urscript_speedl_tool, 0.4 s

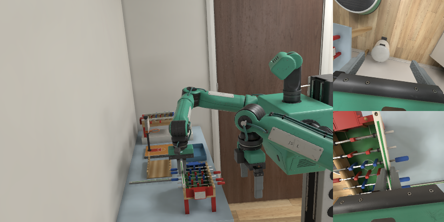R 14 640 1184, -1 100 0, -100 -1 -1, 11. L 214 479 777, 0 100 0, 7 0 -100, 110. Base. Camera 1550, -3 28 96, 100 9 0

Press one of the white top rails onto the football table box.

speedl(in_tool([-0.002, 0.000, 0.025, 0.00, 0.00, 0.00]), a=5) # right
rq_move(254) # right
speedl(in_tool([0.000, 0.000, 0.000, 0.00, 0.00, 0.00]), a=5) # left
rq_move(0) # left
set_base([0.000, 0.000, 0.000])
